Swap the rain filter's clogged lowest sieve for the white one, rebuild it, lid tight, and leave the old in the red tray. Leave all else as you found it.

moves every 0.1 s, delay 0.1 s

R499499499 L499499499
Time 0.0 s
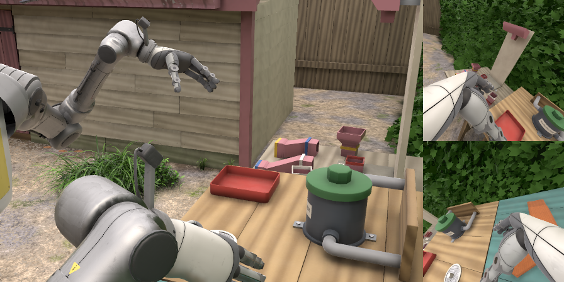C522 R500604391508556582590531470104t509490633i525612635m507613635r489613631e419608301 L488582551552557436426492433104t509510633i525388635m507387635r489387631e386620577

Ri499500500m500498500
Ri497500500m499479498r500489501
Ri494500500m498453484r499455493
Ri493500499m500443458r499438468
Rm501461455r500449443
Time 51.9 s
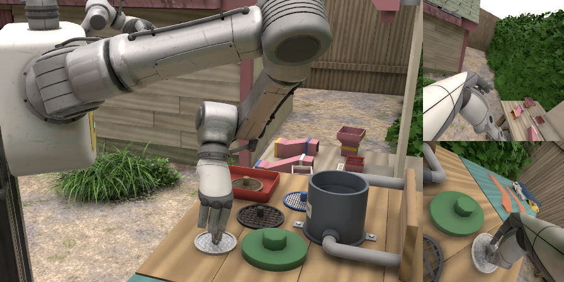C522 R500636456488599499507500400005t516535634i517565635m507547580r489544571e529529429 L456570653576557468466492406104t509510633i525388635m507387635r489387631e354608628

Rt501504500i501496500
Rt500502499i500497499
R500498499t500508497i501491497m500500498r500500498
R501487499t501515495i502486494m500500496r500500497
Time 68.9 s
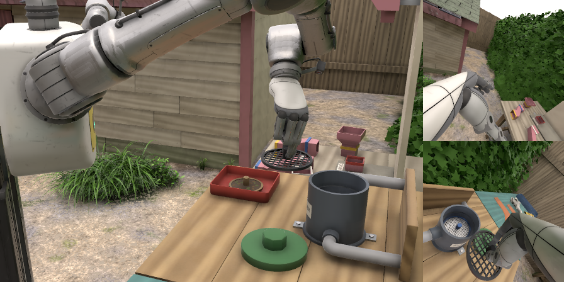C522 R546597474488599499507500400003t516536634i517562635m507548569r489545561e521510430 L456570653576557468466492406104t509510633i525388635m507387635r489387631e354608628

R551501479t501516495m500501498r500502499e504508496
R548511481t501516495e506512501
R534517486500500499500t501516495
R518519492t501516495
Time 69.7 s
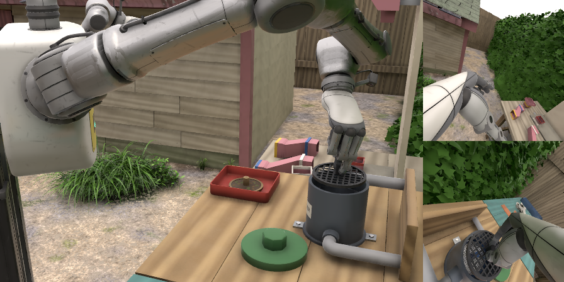C522 R563604467488599499507500400004t516536634i518562635m507549568r489547560e524517429 L456570653576557468466492406104t509510633i525388635m507387635r489387631e354608628

Rt501516495
R500500499t501516495
Rt501516495
Rt501516495
R499500499t501516495
R499503499498500500500t501516495
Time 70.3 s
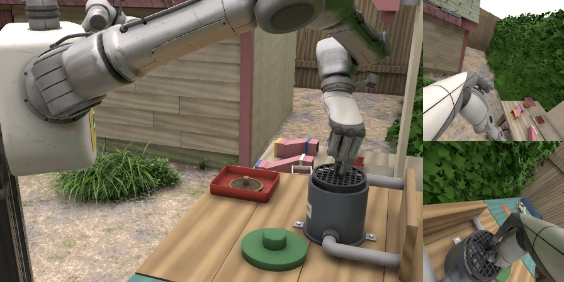C522 R563605467488599499507500400004t516536634i518562635m507549568r489547560e524517429 L457570653576557468466492406104t509510633i525388635m507387635r489387631e354608628

R500507499497500500500t501516495
R500510499497500500500t501516495
R499513499t501516495
R499515498t502516495
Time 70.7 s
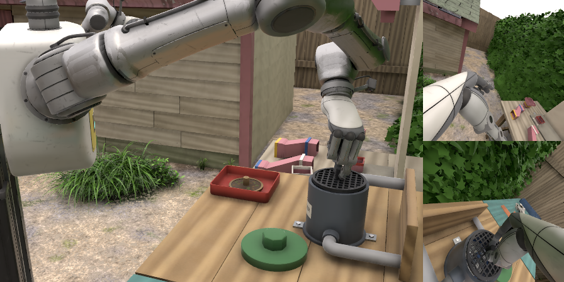C522 R563608467488599496507496400004t516536634i518562635m507549568r489547560e526520432 L457570653576557468466492406104t509510633i525388635m507387635r489387631e354608628

R499515498t502516495
R499513499t502516495
R499511499t502516495
R499507499t502516495
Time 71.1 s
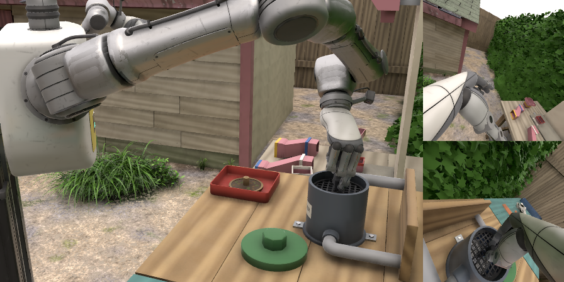C522 R563614467488599495507496400004t516536634i518562635m507549568r489547560e527523433 L457570653576557468466492406104t509510633i525388635m507387635r489387631e354608628

Rt502516495
Rt502516495
Rt502516495
Rt501512497i501488496
Rt500504499i500496499
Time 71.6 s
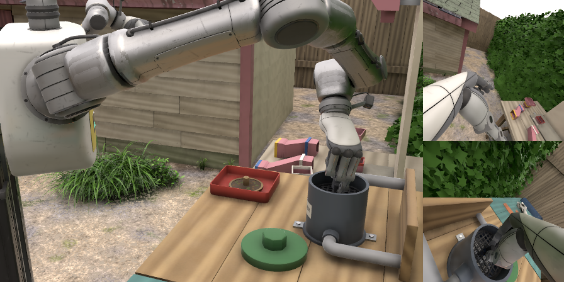C522 R563615467488599496507496400004t516536634i518562635m507549568r489547560e528523433 L456570653576557468466492406104t509510633i525388635m507387635r489387631e354608628

R500500499t500499500i501500500
Ri501500500
R499501499i500501500
R499500499t500499500
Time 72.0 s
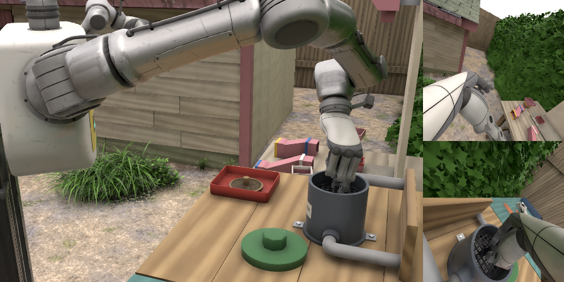C522 R563616467488599496507496400007t516534634i518564636m507549568r489547560e528524433 L457570653576557468466492406104t509510633i525388635m507387635r489387631e354608628

R499498498t500497500i500503500
R500489498t499493500i499509499m500499503r500499503
R500481499t499491500i499512500m500499504r500497506
R499474499t498490500i499512500m500499508r500497507
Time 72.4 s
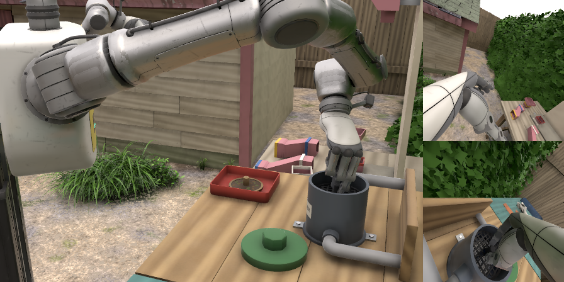C522 R563613467488599496507496400014t515529634i517570635m507548570r489546562e527521432 L457570653576557468466492406104t509510633i525388635m507387635r489387631e354608628

R497473498t498490500i499511500m500500505r500498507
R493476495t498489500i499510500m500500506e493485495
R487483491500499500500t498489500i500510500m500499504r500500503e492485491
R479491487501493500500t498489500i500510500
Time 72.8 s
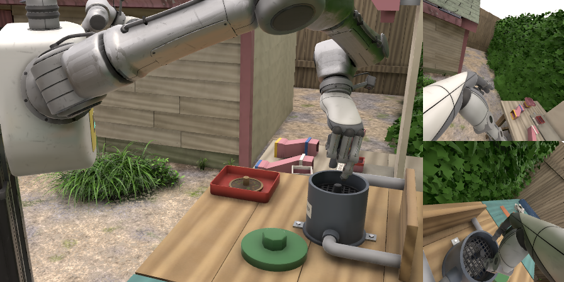C522 R562603466488599496507497400034t513516634i516585636m507548578r489543570e523515429 L457570653576557468466492406104t509510633i525388635m507387635r489387631e354608628

R473499484502486499500t499493500i500507500m500500502
R470505483502483498500t500498500i500504500
R471508483502483498500
R472512484502483499500
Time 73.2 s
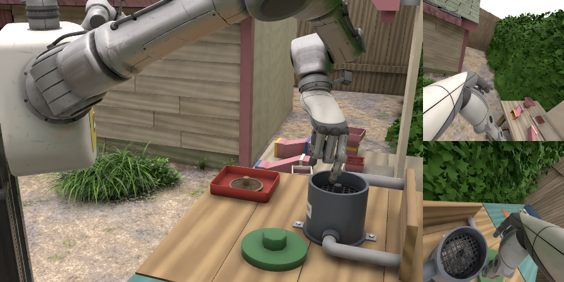C522 R551603460491600496526498404046t512508634i516593636m507547580r489543571e518511418 L456570653576557468466492406104t509510633i525388635m507387635r489387631e354608628

R473514484502482499500
R474516484502482498500
R474517485502483498500
R476519486502483498500e495502485
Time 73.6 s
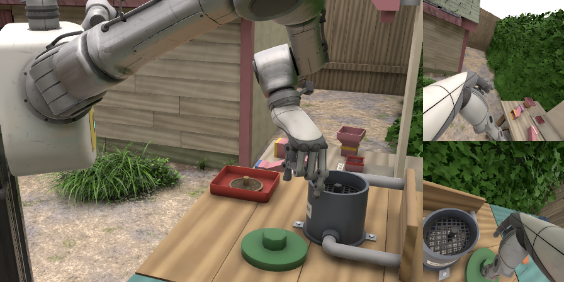C522 R538611454496600497553500415046t512508634i516593636m507547580r489543571e515511408 L457570653576557468466492406104t509510633i525388635m507387635r489387631e354608628

R478520487502483498500
R481522488502483498500
R484524490502483499500
R490521493501486499500
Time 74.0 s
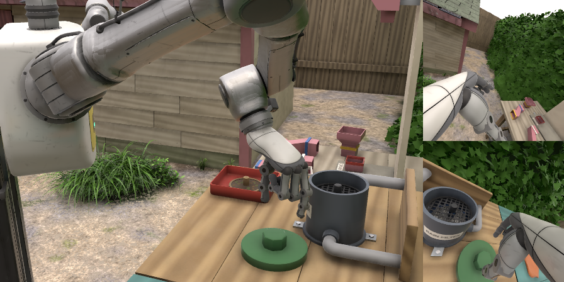C522 R530620450499600499573500431046t512508634i516593636m507547580r489543571e513514403 L456570653576557468466492406104t509510633i525388635m507387635r489387631e354608628

R495516496501490499500
R498509498
R499504499
hold
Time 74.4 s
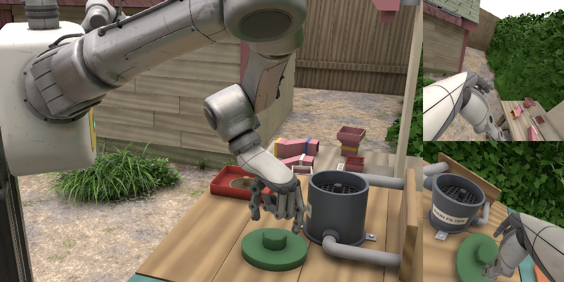C522 R529625449500600500579500438046t512508634i516593636m507547580r489543571e514517402 L457570653576557468466492406104t509510633i525388635m507387635r489387631e354608628

hold
hold
R499509499t500501500i500497500
R498518499t501504500i500494500
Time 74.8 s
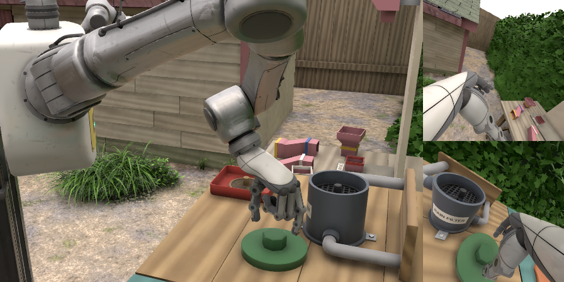C522 R529626449500600500578500438046t512508634i516593636m507547580r489543571e515518403 L456570653576557468466492406104t509510633i525388635m507387635r489387631e354608628

R498522499t501508500i500491500
R499519499t501509500i500490500e510512511
R499511498t501509500i500489500
Rt501508500i500489500
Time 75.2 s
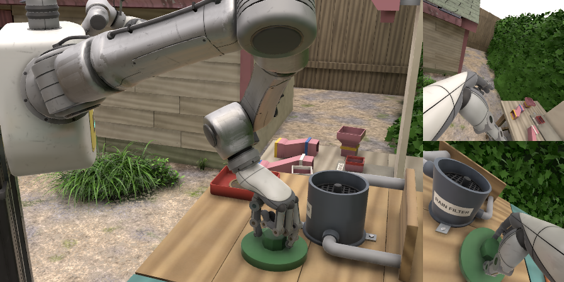C522 R529634449500600500578500438029t513519634i516580636m507547580r489543571e519523406 L457570653576557468466492406104t509510633i525388635m507387635r489387631e354608628

Rt501507500i500499500
Rt500503499i501492498m500500499
Rt501517496i503478494m500500497r500500497
R500498499t502530491i505466488m500500496
